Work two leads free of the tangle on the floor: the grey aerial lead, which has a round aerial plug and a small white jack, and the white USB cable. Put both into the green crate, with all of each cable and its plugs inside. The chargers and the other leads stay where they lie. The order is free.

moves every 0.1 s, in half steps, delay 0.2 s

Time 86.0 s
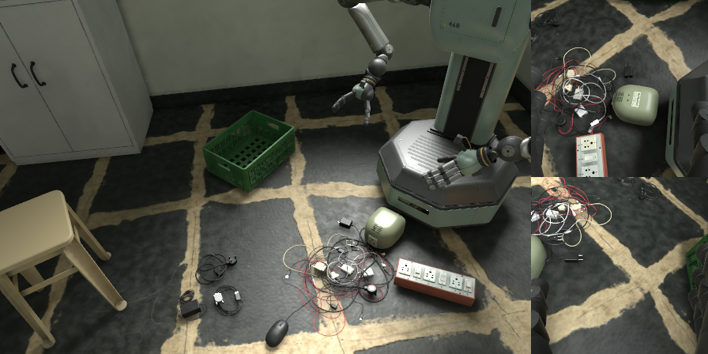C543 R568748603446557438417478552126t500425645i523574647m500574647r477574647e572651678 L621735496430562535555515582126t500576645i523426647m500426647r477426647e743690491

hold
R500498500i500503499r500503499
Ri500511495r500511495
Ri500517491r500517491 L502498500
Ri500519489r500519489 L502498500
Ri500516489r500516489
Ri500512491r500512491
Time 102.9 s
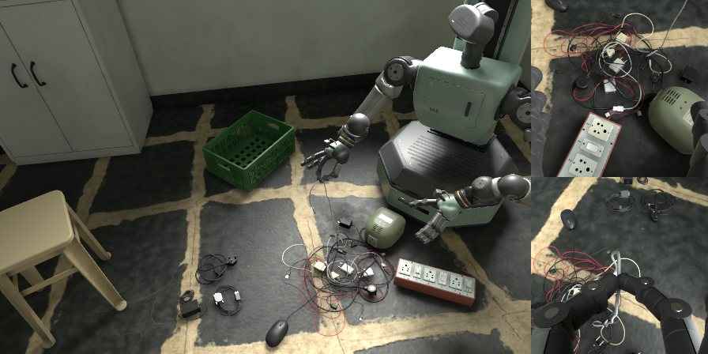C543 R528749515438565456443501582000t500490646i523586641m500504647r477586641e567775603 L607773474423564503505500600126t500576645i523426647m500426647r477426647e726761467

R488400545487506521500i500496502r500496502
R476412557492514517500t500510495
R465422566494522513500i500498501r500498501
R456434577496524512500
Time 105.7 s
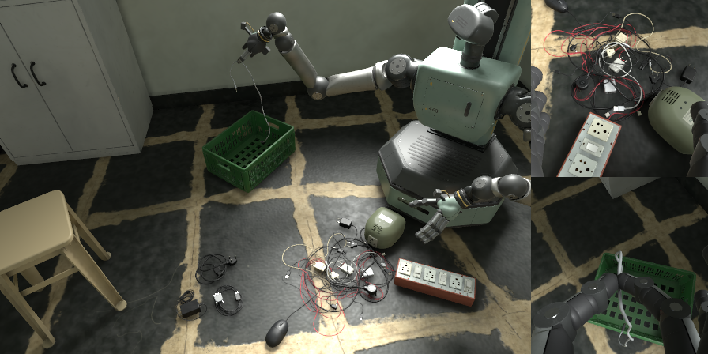C543 R455690640433570526538502592000t500490646i523578645m500504647r477578645e536729632 L607773474424564503505500600126t500576645i523426647m500426647r477426647e726761467

R482596528
R493610511502502502500
R499610504502502502500t500508497m500489495
R504610501t500506498i500503499m500492497r500503499
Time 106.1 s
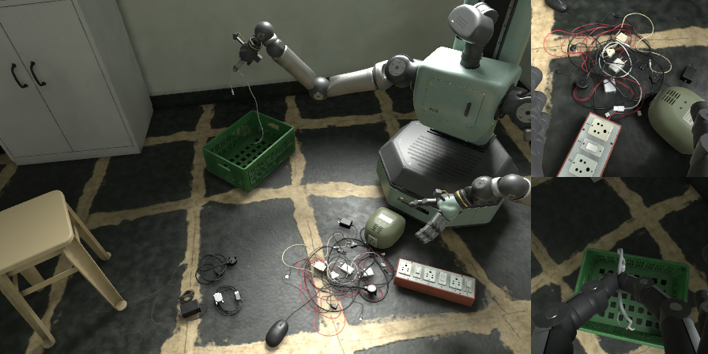C543 R448708650440575528543501590000t500490646i523578645m500504647r477578645e538732635 L607773474424564503505500600126t500576645i523426647m500426647r477426647e726761467

R504610501i500506497m500492496r500506497
R502610498i500507497r500507497
R502612498i500506497r500506497
R502608500499496496500
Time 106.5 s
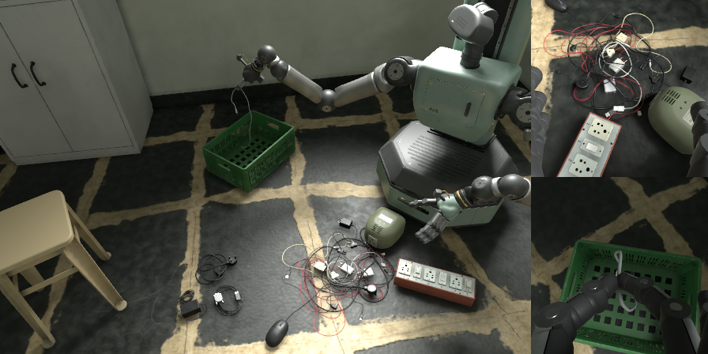C543 R449732650440575529544500590000t500490646i523582643m500504648r477582643e547749635 L607773474424564503505500600126t500576645i523426647m500426647r477426647e726761467

R502604500497492492500i500502498r500502498
R500600500497490490500
R500602500497488490500
R500602500495488489500
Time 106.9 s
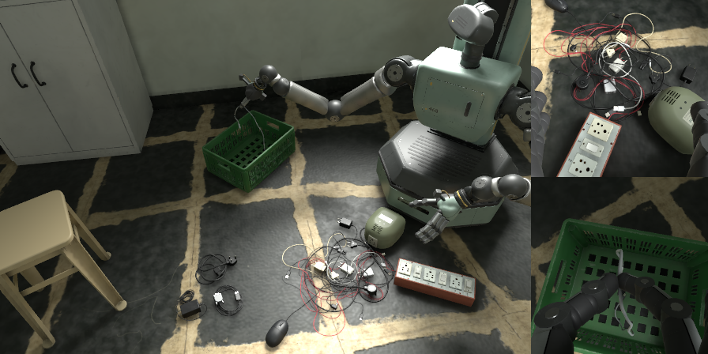C543 R449756650442577526540500592000t500491646i523587641m500505648r477587641e555761631 L607773474424564503505500600126t500576645i523426647m500426647r477426647e726761467

R502602498495488489500i500501500r500501500
R502600500495488489500
R502602500495488489500e512514481
R500596500497490490500m500490496e510510487
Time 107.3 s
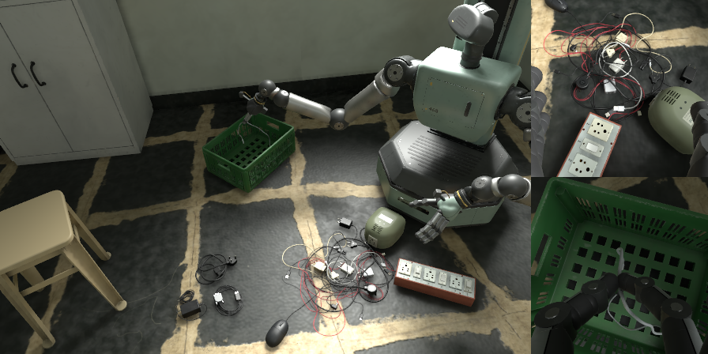C543 R449779650447583518532500595000t500491646i523588640m500505648r477588640e559767624 L607773474424564503505500600126t500576645i523426647m500426647r477426647e726761467

R502592500497492492500e507508489
R502584498499494496500t500507497i500498501m500489495r500498501
R502578500t500506497m500491496
R502574500i500499500r500499500
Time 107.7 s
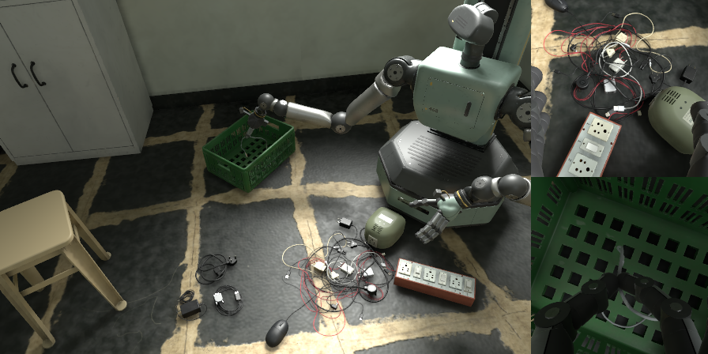C543 R448801650452587512525500597000t500490646i523588640m500504648r477588640e561770620 L607773474424564503505500600126t500576645i523426647m500426647r477426647e726761467

R502568500i500501499r500501499
R500540500
R500512500
hold
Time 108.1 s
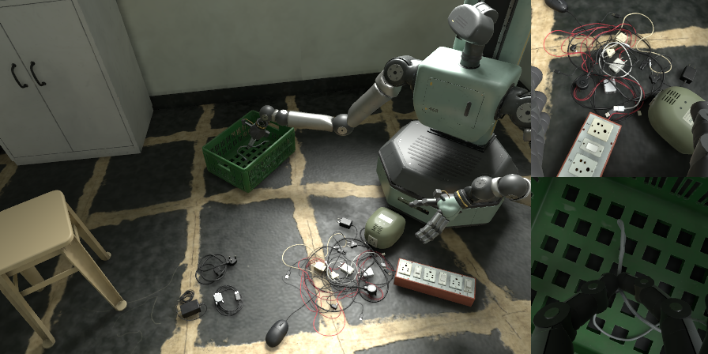C543 R449816650452587512524500597000t500490646i523587640m500504648r477587640e563772618 L607773474424564503505500600126t500576645i523426647m500426647r477426647e726761467

hold
hold
hold
hold
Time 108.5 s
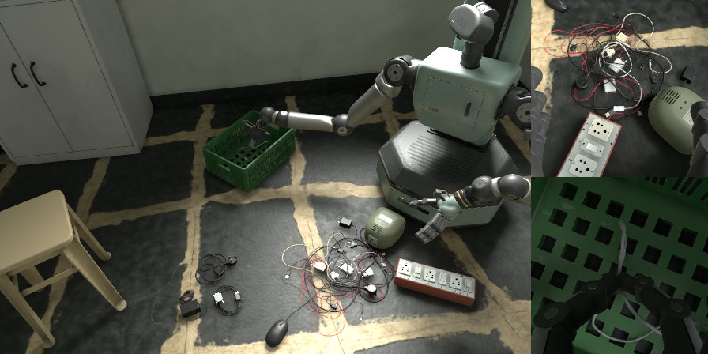C543 R448817650452587512524500597000t500490646i523588640m500504648r477588640e563772618 L607773474424564503505500600126t500576645i523426647m500426647r477426647e726761467

R500496498
hold
hold
hold
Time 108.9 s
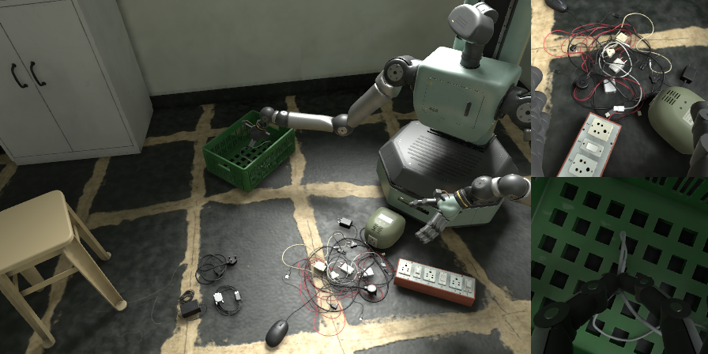C543 R448817649452587512524500597000t500490646i523588640m500504648r477588640e563772618 L607773474424564503505500600126t500576645i523426647m500426647r477426647e726761467

R502530500
R502560500
R502568500
R500550500m500491496
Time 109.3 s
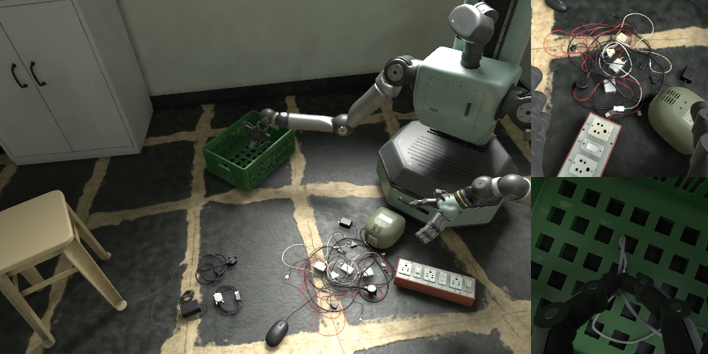C543 R449821649452587512524500597000t500490646i523588640m500504648r477588640e563772618 L607773474424564503505500600126t500576645i523426647m500426647r477426647e726761467

R500526500
R500508500
hold
hold
